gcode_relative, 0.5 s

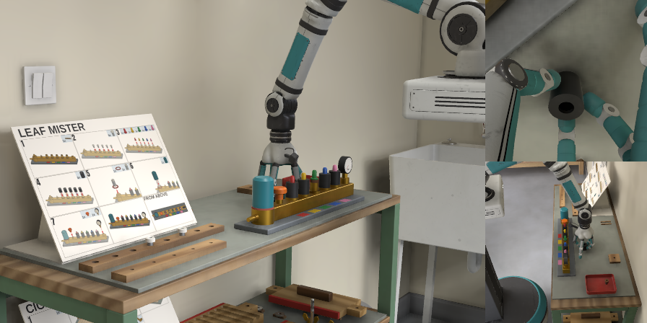R 575 -145 38, 0 0 -100, 98 -18 0, 30, tips 0 -22 145, 90 -29 144, 14 18 146, -13 19 146, -89 -29 145. Camera -163 1670 441, 42 -89 -16, -90 -43 1

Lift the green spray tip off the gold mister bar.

G91 G1 X-0.4 Y-0.3 Z19.9 A0.0 B0.0 C0.0 S33.7
M100 (thumb) 0.0 -2.0 0.3
M100 (index) 6.3 -1.7 -3.0
M100 (middle) 1.3 2.0 0.2
M100 (ring) -2.0 1.6 0.2
M100 (little) -7.1 -1.5 -3.5
